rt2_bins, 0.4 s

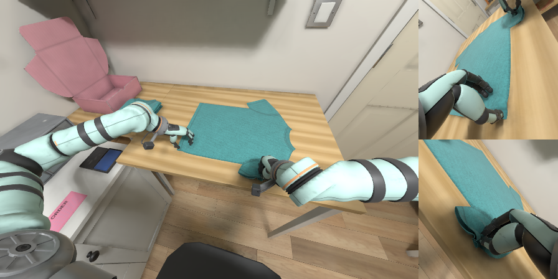R 417 -70 13, 1 0 -100, 98 21 1, 0, tips 15 38 102, 19 48 105, 4 43 103. L 478 233 15, 2 -3 -100, -61 79 -4, 36, tips 12 -15 104, 18 -64 105, 3 -64 105. Base. Camera 177 24 442, 62 21 -76, 26 -96 -5

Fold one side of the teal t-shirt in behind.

0 128 128 128 128 128 128 255 128 128 128 128 128 128 128 128 128 128 128 126 124 124 128 137 128 128 128 128 128 128 128 128 128 128 128 128
